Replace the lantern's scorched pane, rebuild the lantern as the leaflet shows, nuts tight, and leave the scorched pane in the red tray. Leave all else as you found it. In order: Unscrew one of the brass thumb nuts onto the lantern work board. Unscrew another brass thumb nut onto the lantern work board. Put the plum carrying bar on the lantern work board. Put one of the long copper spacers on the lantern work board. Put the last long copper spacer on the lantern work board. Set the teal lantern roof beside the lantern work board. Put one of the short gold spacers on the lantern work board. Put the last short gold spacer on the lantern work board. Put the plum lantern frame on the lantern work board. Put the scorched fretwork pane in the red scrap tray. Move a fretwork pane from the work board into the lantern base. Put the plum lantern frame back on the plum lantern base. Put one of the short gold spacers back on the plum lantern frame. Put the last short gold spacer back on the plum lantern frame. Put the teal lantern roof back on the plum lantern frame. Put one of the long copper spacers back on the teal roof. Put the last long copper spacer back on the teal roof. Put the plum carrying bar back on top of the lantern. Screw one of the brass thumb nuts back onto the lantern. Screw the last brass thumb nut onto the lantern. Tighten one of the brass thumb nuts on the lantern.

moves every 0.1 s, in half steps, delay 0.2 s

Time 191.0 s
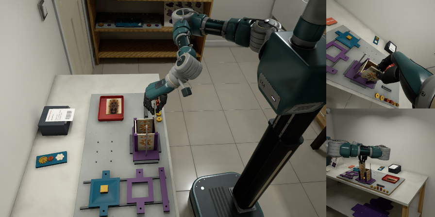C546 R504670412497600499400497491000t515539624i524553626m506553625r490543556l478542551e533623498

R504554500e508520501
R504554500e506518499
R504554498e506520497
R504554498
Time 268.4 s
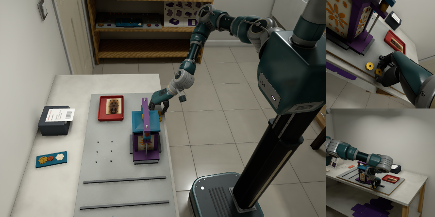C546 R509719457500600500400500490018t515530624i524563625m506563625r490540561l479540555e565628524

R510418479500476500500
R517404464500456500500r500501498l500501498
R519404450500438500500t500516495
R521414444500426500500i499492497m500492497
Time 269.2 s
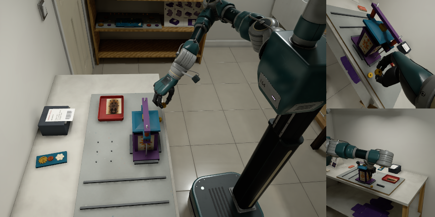C546 R514692445500600501420500440018t514530624i524563625m506563625r490541557l478541552e570616528

R509454443498420498500e452492481
R507458443500420500500r500502499e439498470
R501460444500420500500e430504461
R501464444500420498500e425510453
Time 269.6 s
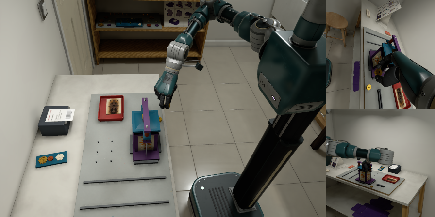C546 R517681433499600500470500405018t514530624i524563625m506563625r490542556l478542551e560615524

R495466446498420500500e422506445
R493468448498420500500e422506437
R489470449500422500500
R485472449500422500500
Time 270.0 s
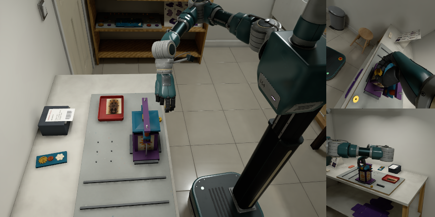C546 R516673422499600500525500403018t514530624i524563625m506563625r490543556l478542551e544616513

R479474450500420500500
R477476452500420500500
R473476452500422500500e434492394
R469478453500422500500
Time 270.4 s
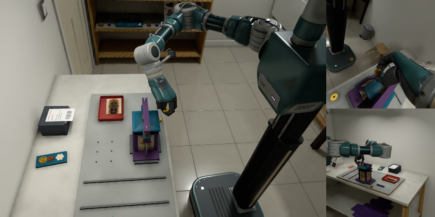C546 R513669413499600499567500426018t514530624i524563625m506563625r490543556l478542551e533618499

R465482453500422502500
R463484453500422502500
R462490455502422502500e466470379
R460494458502422502500e474452378
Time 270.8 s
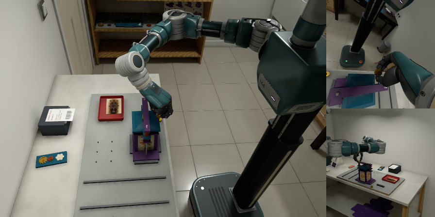C546 R505664402499600498598500479018t514530624i524563625m506563625r490543556l478542551e519616471

R464500463502434502500e484448395
R473510474500452502500
R485514487500472502500
R493512495500486502500
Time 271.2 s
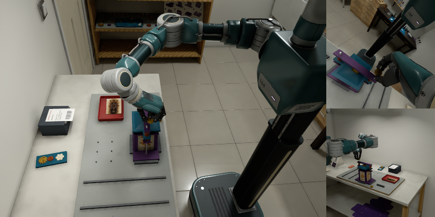C546 R498663394500600499596500528018t514530624i524563625m506563625r490543556l478542551e516608451

hold
hold
hold
hold
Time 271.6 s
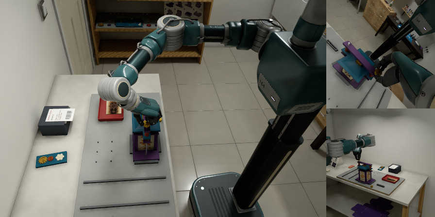C546 R496665393499600499593501537018t514530624i524563625m506563625r490543556l478542551e516608448

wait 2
R504500500
R504504500498500498500
R502508500
R502508500
R502506498e499484492
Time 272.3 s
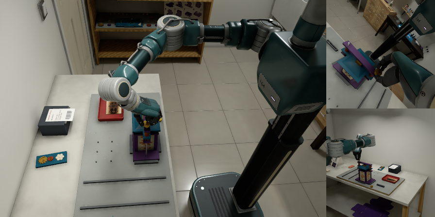C546 R496666393500600498593501537018t514530624i524563625m506563625r490543556l478542551e516609449

R504504498e499484494
Re499492494
hold
hold
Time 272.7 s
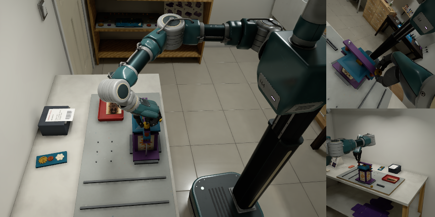C546 R496667393500600498593501537017t514530624i524563625m506563625r490543556l478542551e516607448

R504502500
R504504500502500502500
R504504500
R504502498
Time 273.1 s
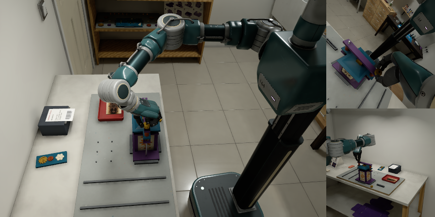C546 R496668393500600498593501537017t514530624i524563625m506563625r490543556l478542551e516608448

hold
hold
hold
R504498498500506500500
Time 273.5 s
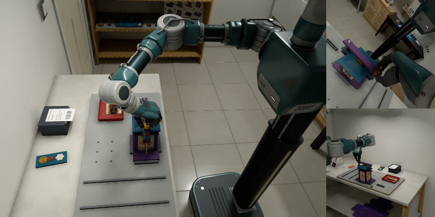C546 R496668393499600499593501537018t514530624i524563625m506563625r490543556l478542551e516608448

R504498498500512500500
R504498500500516500500
R504498500500522500500
R504498500500554500500e501502534
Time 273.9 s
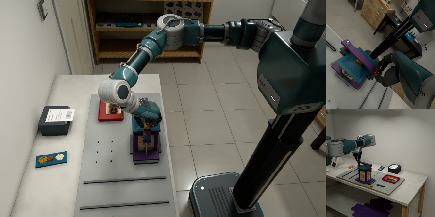C546 R496668393499600499595501531018t514530624i524563625m506563625r490543556l478542551e516608449

R504500500500590500500
R502500500500612500500
R504500500500616500500e518502601
R504500500498616500500
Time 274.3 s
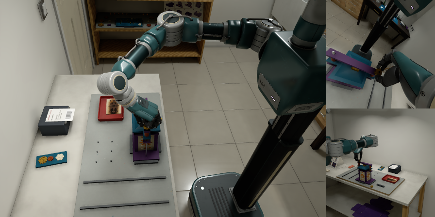C546 R496668393499600499598501478018t514530624i524563625m506563625r490543556l478542551e517609461

R504500500498618500500e530488606
R504500500498618500500
R504500500500614500500e536468583
R504500498500600500500e532450561
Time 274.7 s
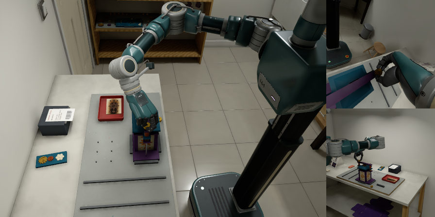C546 R496668394499600500551500414017t514530624i524562625m506563625r490543556l478542551e522607481

R504502498500586500500
R504502500500578502500e518432516
R504502500500570502500
R504502500500562500500
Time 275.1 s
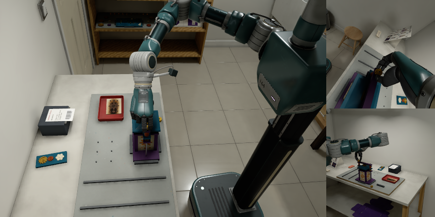C546 R496668394499600500489500401017t513531624i524563625m506564625r490543556l478542551e527596489

R504502500500558500500e504480498
R504502500500558500500e501520510
R504502500500568500500e495560515
R504502498500580502500t504517494i498493498m500490496e488582503
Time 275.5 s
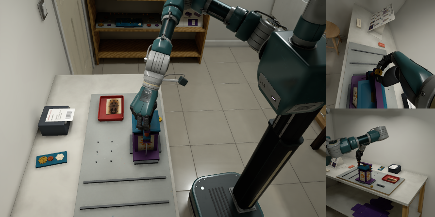C546 R497668394500600499450499413017t513531624i524563625m506564625r490543556l478542551e528590489

R502500498500592502500e480574480
R502500498500604500500
R502500496502612500500
R502500496502618500500e460514399
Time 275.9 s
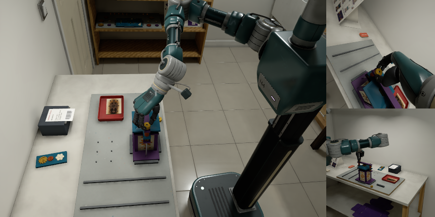C546 R497668394500600498409499458018t515531624i524564625m506564625r490543556l478542551e524602486

R502500496502618500500e463500391
R502498498502618500500e471500390
R502498498502618500500e479480391
R504500498504618498500e490454392
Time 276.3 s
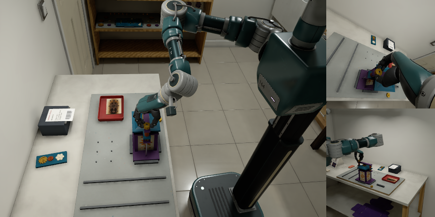C546 R497669393499600498407500537018t515531624i523563625m506563625r490543556l478542551e518604466

R504498498504604498500e499440404
R504498498502564500500
Rt501516495i499491498e502486478
hold
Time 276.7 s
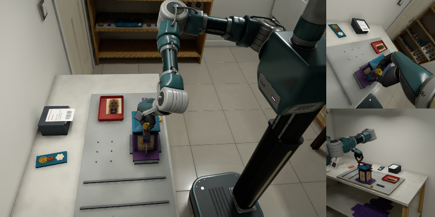C546 R497669393499600499450501587018t515531623i524564625m506563625r490543556l478542551e517595449

hold
R504498498502494498500t501515495i498493498m500492497
R504500500502482498500t500507498i499497499m500496499
R504500500500450498500t500499500i500501500m500501500
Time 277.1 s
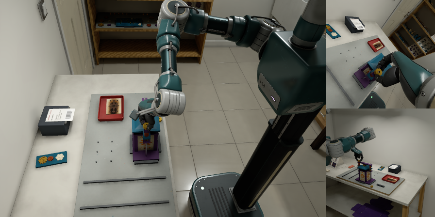C546 R497669393499600499450501587018t515530624i524563625m506563625r490543556l478542551e517594448

R502502500500418500500e507476550
R502502500500394500500t499498500i500501500m500502500
R502502500500386500500i500502500m500502500e515478591
R502500500498382500500
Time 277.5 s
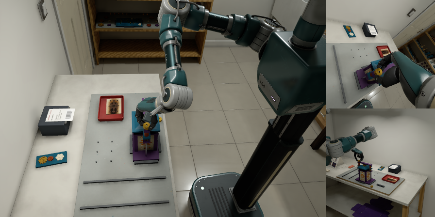C546 R497669393500600499415500552022t516528624i524565626m506565625r490543556l478542551e518591457

R502500500498380500500e528492608
R504500500498380500500
R502498498498384500500r500499501l500499501e537490589
R502498498498400500500
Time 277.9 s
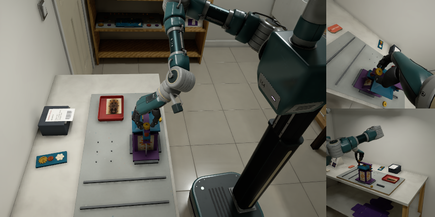C546 R497669394501600500404500472024t515528624i524567626m506566625r490543556l478542551e523588477

R502498498498418500500e523470532
R502500498498428498500
R502500498498436498500e510462495
R502498498498444500500e504490504
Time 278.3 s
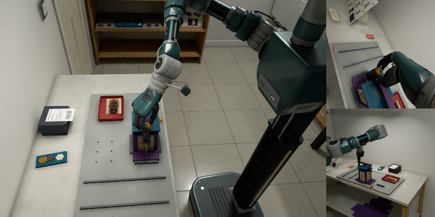C546 R497669394501600500438500421024t515528624i524567626m506567625r490542557l478541552e527583485

R502498498498448502500e498536520
R502498500498450500500r500500501l501500501e495574535
R502500500500448500500r500500502e495590535
R502500498500438500500t500499500l500500502e492598519
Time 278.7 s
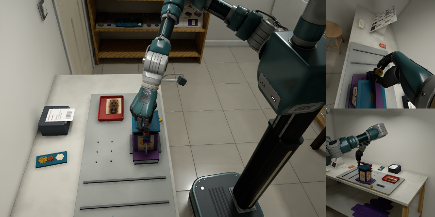C546 R496669393500600499471499404024t515528624i524567626m506567625r490542557l478541552e527588487

R504500498500422500500r500500502
R504498498498410500500
R504498496498398500500r500499502l501500501e470550443
R502498496498388500500
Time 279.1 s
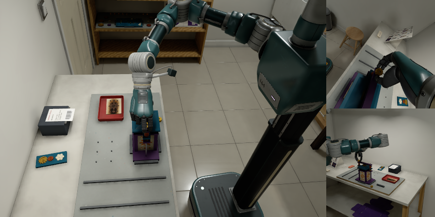C546 R496669394500600500521500402025t515527624i524567626m506567625r490542559l478541554e525604487

R502498496498380500500e462520399
R502500498498380500500r500500501l500499501
R502498498500380502500e473500384
R502498500500382502500t500499501i500496500m500497500r500499505l500499505
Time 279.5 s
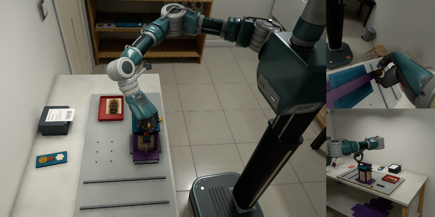C546 R496669393501600498585498447025t515526624i524567626m506567625r490541561l479540555e518610469

R502498498502386504500i500494500m500495500
R502502498502400504500e494496418
R502500500502432502500t500504499i500498499m500499499
R500498500502474502500t501512497i499496498m500497498r500500498l501500498
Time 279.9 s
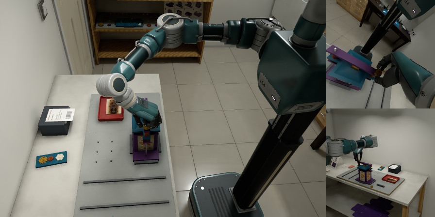C546 R497669393501600498598500521022t515525625i524563626m506562625r490540566l478539560e516609451

R500500502502538502500t501517495i498493497m500495497r500500497e500498518
R500500500502588502500t501510498i499495499m500497499r500500497l501500497
R502498502502614502500t501510498i499494498m500497499r500500497l501500497
R504498502502620500500t503512497i499493498m500495498r500500497e514506601
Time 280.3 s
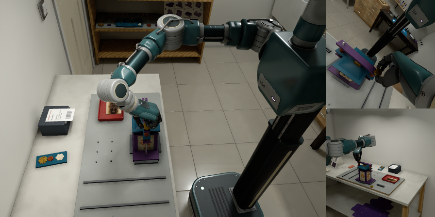C546 R496669393500600499600500506018t514529624i524563625m506562624r490540563l479539557e516609454

R504500502502622500500t504514496i499492498m499494498r500500497l500500498
R504500500502622500500t504516496m499493498r500500497l500500498e528488608
R504500500500622500500t505516495i498492497m499493497l500500498
R504500500500618500500m500493497r500501497l500501498e537472591
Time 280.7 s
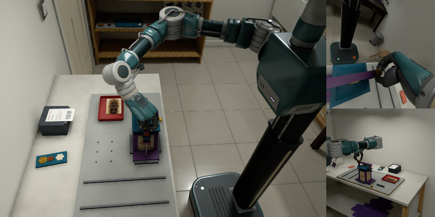C546 R496669393500600500579500438018t513529624i524562625m506562624r490540560l479539555e518610469

R504500500500604500500l500501498e533456567
R504500500500592502500
R504500500500582502500e520432524
R506500499500572502500i499490498r499502499l500501499
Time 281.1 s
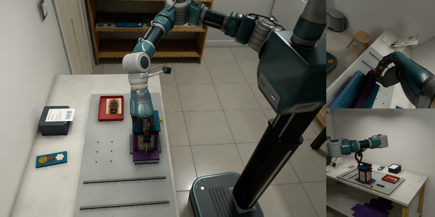C546 R496669394500600500506500400017t514530624i523563625m506562624r490541557l479540552e526601488

R506500499500562500500
R506500499502558500500e505460493
R506502499502558500500e500502500
R506502497502566500500e497540512
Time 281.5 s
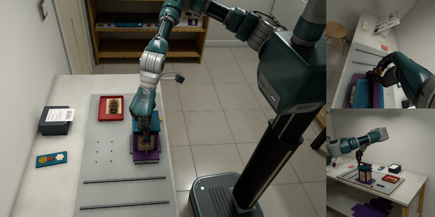C546 R496669394501600499462499408017t515530624i524563626m506562624r490542556l478541551e528588488

R506502497500574502500e490558503
R504500498500582502500
R504500496502596502500
R506500495502610502500e465508425
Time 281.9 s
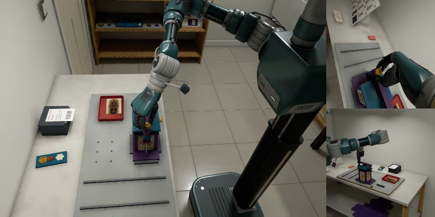C546 R496669394501600499422500437017t515530624i524563626m506562624r490542556l478541551e526596488

R506498495502618502500
R504498496502620502500e464508393
R504498496502620500500
R504498496502620500500e477514392
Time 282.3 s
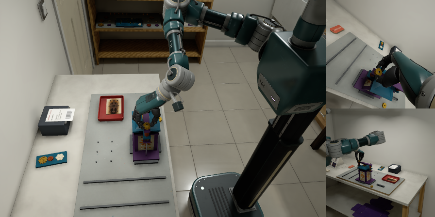C546 R496669394501600498401501511017t515529624i524562626m506562624r490542556l478541551e519599472

R504500496502620500500e487484391
R504498496504612500500e496458398
R504496496504574502500e501462432
R504498496502532502500
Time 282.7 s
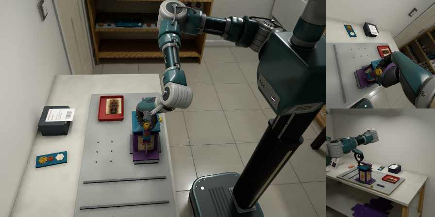C546 R497669394501600499440501580017t515529624i524562626m506561624r490542556l478541551e517596451

hold
R502498498
Rt502513497i498492497m500495498r500501499
R502498498500496500500t501507498i499496498m500497499
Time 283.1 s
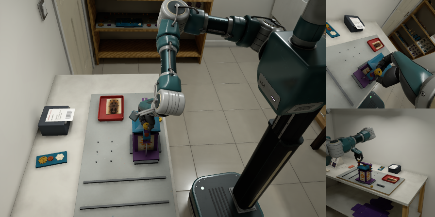C546 R497669393500600499451501587017t515529624i524562626m506561624r490542556l478541551e517594448

R502498498500490500500t501500500i501500500m500499500r500499500
R502498498498468500500t500499500i500501500m500501500r500499500
R502498498498434500500t500499500i500501501m500502500e505476536
R502498498498404500500t500498500i499502500m500502500
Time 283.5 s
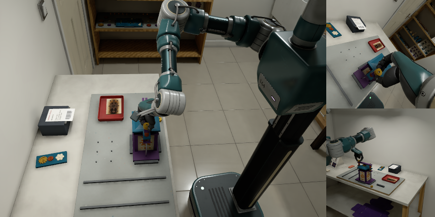C546 R497669393500600499443501582020t515528624i525564626m506562624r490542556l478541551e517594449

R502498498500388500500
R504500500500384500500e519480593
R502500500498382502500t500501500m500500499
R504500500498382500500e530496608
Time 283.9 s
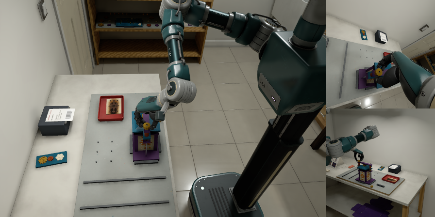C546 R496669393501600499403501524024t515526624i524566626m506565625r490542556l478541551e519588464

R504500500498382500500e536494599
R502500500498392500500
R502500498498410500500
R502500498498424500500e518468518
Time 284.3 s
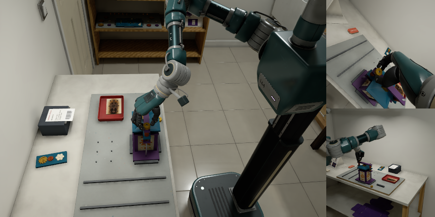C546 R497669394500600500416500446023t515527624i524566626m506565624r490542556l478541551e525587482

R504500498498432498500
R502498500498440500500
R500498500498450500500e501508508
R502498498500452500500m500499501e494552525
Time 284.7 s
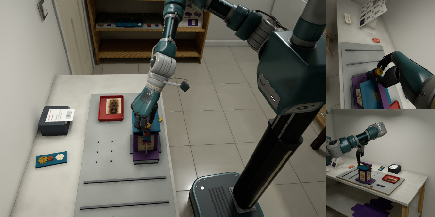C546 R497669393500600499451500413023t515527624i524566626m506565624r490542556l478541551e528580483

R504500498500452500500e493584537
R504500498500448500500m500499500e493596531
R502500500500436500500m500500499
R504498498498420500500
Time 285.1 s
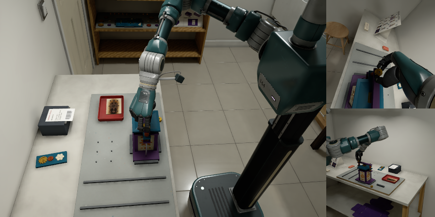C546 R496669393500600499482499402023t515527624i524566626m506565625r490542556l478541551e527593489

R504498498498408500500
R504498498498396500500
R502500498498386500500e464534417
R502500496498380500500m500499500
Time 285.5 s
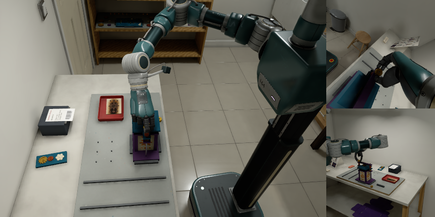C546 R496669394500600499542499409023t515527624i524566626m506566624r490542556l478541551e523606483

R502498496500380502500
R504498498500380502500e475506388
R502498500500382502500t500504500i500495499m501499501r500498510l501498509
R502498500502388502500t500499500m501498501e491486402
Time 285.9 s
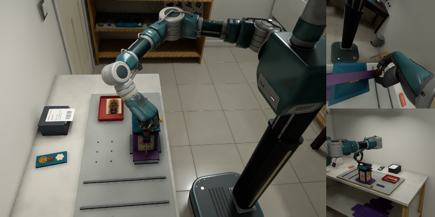C546 R496669393500600498595499469023t515527624i524566626m506565624r490542556l478541551e517610463

R502498498502406502500t500499500i500496500m500497501
R502498498502438504500t500503500i500499500m500501500
R500500500502486504500t500511498i499496499m500498499r500501499l500500499
R498500502502550502500t501517495i498492497m500495497r500500497l500500497
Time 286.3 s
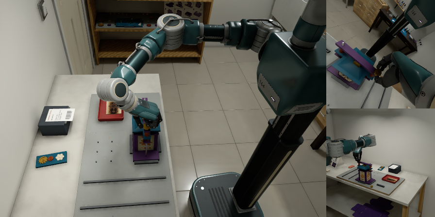C546 R497669393501600498595500532022t516527624i524564626m506563625r490540566l479539560e516608448

R500502502502596500500t501517495i498491497
R502500502502616500500t503512496m499496498r500500497l501500497e509504590
R504500502502620500500t504513496m499495498r500500497
R504500502502622500500t505515496i499490497l501501498e525492612
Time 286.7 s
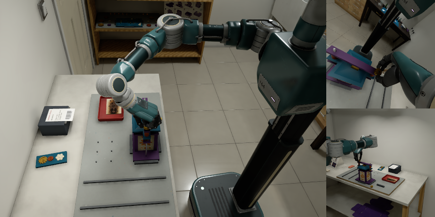C546 R496669393500600499598500482018t513530624i524563625m506562624r490540563l479539557e516610459

R504500502500622500500t505516495r500500497l500500498
R504500502500622500500l500500498
R506500499500616500500m500495498r500501497l500500498e536466585
R506500499500602500500e530446559
